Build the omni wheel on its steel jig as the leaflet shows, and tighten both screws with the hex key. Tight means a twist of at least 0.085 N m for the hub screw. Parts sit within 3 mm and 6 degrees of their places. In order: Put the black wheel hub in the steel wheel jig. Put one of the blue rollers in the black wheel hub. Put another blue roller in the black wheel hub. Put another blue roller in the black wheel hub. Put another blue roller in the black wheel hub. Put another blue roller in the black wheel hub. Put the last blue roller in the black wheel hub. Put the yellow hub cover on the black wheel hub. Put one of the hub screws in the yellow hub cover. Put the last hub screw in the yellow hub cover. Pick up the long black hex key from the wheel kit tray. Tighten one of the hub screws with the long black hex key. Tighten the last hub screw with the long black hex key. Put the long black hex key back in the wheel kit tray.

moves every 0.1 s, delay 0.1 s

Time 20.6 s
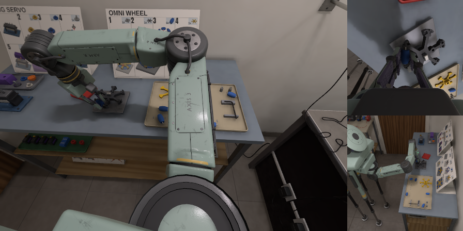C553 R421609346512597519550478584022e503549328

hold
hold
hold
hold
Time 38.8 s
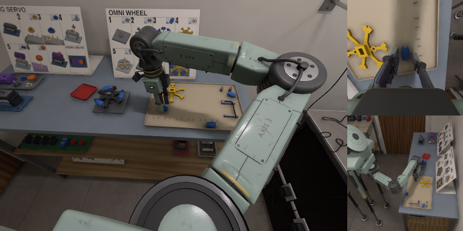C553 R485615346513599497475500403031e558554308

R500504499
hold
R500500500500500500481
hold
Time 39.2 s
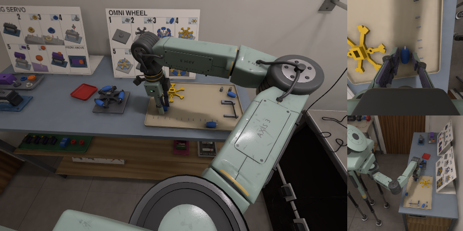C553 R485616346513599497476500403031e558554308

hold
hold
hold
hold
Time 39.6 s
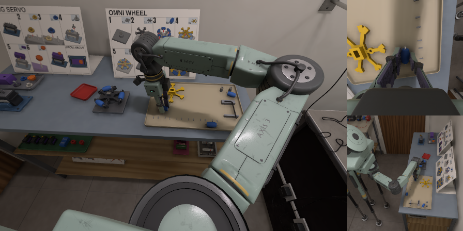C553 R485616346513599497476500403020e558554308

hold
hold
R500500500500500500490
hold
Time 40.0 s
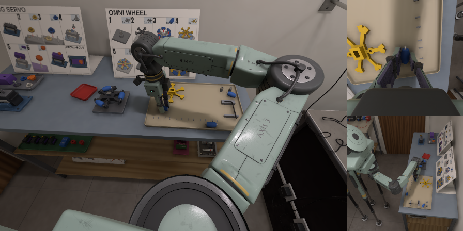C553 R485616346513599497476500403020e558554308

hold
hold
hold
R500492500
R499483501
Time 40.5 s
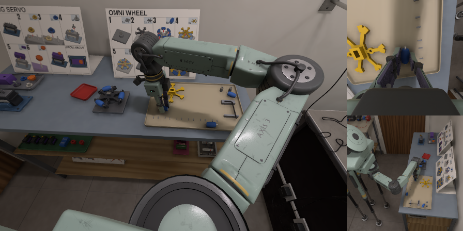C553 R485615346513599497476500403020e558554308

R490473505499502501500
R479469510498504502500
R463472517496507503500
R451479523495509504500
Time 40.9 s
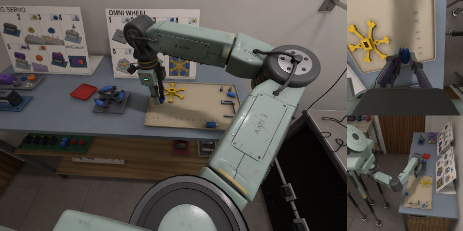C553 R474602351509599492468495405020e550549312

R443485526494510505500
R441490527494511505500
R441494527494511505500
R443499527495510505500
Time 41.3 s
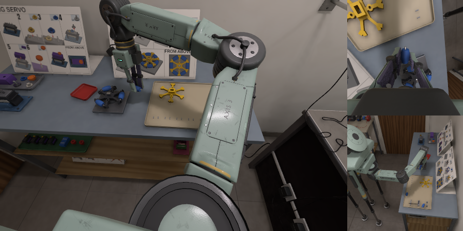C553 R449598362501598481455484412020e527550324

R448507524495509504500
R460514519496508503500
R476517512
R491515505500502501500
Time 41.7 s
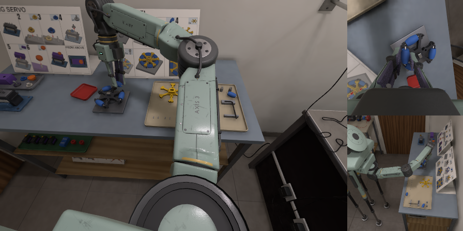C553 R435602368496597476448477417020e509555329

R499509501
hold
hold
R500501500
R500502500
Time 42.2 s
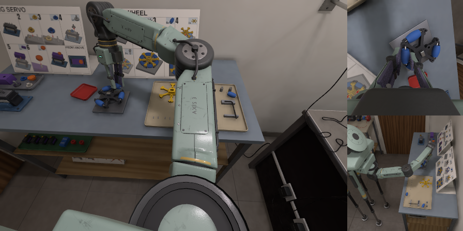C553 R435604369496597476448477418020e509556329

R500504501
R500505501
R500505501
R500505500502500503500
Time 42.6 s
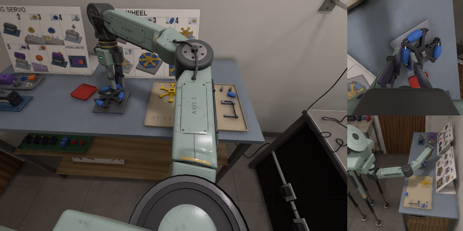C553 R435606369496597476448477418020e509557330

R501505499503500505500
R502505499503500505500
R501505499503500505500
hold
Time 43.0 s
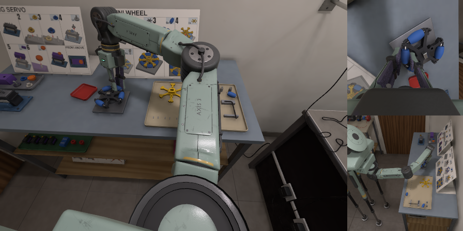C553 R435608369490597480449478417020e515558329

hold
hold
hold
R500500500500500500515
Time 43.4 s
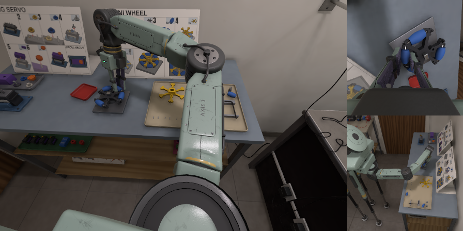C553 R435609369488597481450477417020e516559329

R500500500500500500508
hold
hold
hold
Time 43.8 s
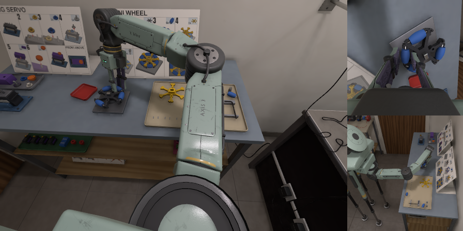C553 R435608369488597481450477417028e516559329

hold
R501493500500501499500
R506484500500504499500
R522478499500516497500
R541480499499529495500
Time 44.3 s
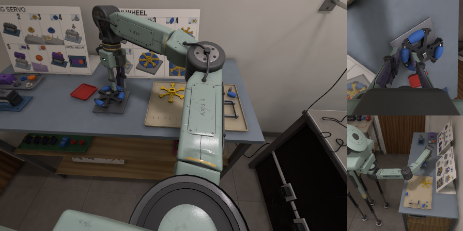C553 R439603369488598482441479422028e519555328

R557486499498540493500
R568492499498548492500
R570496498498550492500
R572497498498551492500
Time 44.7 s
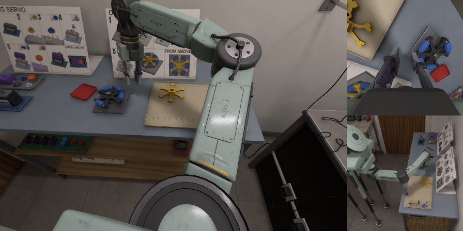C553 R461599368488598487408485465028e540547317

R571498498497551493500e547495468
R571499498498551494500e544500467
R571501498498551495500e541503466
R572501498498552495500e538502463
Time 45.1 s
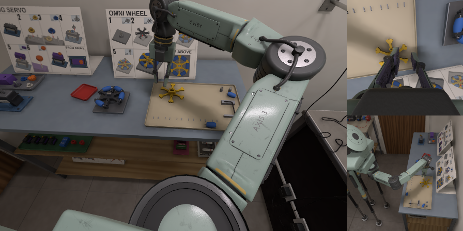C553 R495598368490599494411494546028e559545303

R570501498499551497500e532499464
R572503498499553497500e530501463
R571504498499552498500e527506466
R569505499499551499500e522504468
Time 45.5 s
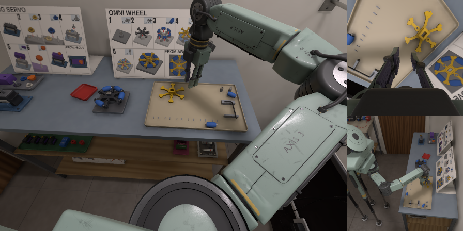C553 R524599367490600499466497594028e572547288

R571506499499552499500e517499468
R569507498499550500500
R566511498500547501500
R557514498500541501500
